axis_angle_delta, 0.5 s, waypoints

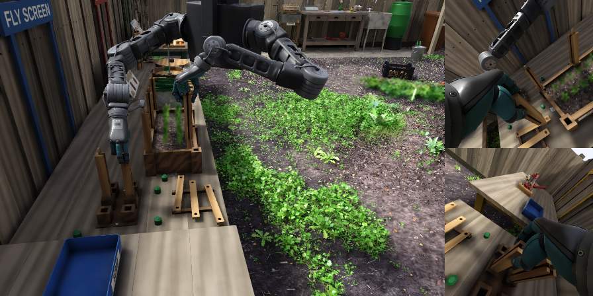R 670 28 931, 1 0 -100, 76 65 1, 22, tips 15 27 124, 24 65 125, 6 64 125, -10 40 63. L 411 104 1083, -1 0 -100, -58 82 1, 22, tips 14 -26 124, 23 -63 126, 5 -64 125, -11 -43 55. Base. Camera 1301 805 1481, -75 -46 -47, -53 85 2

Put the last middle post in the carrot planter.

right position: -0.8 -0.3 8.6; rotation: 0.00 0.11 0.99 2.9; gripper: 0.7; thumb: 0.3 2.7 -1.0; index: -0.2 -1.3 -0.5; middle: -0.1 -1.4 -0.6; ring: 0.0 0.1 -0.5
left position: -5.2 -3.0 -0.7; rotation: 0.00 0.01 -1.00 22.3; gripper: 0.7; thumb: 0.3 -2.7 -0.9; index: -0.2 1.6 -0.5; middle: 0.0 1.2 -0.5; ring: 0.0 0.0 0.0
base: 0.0 0.0 0.0
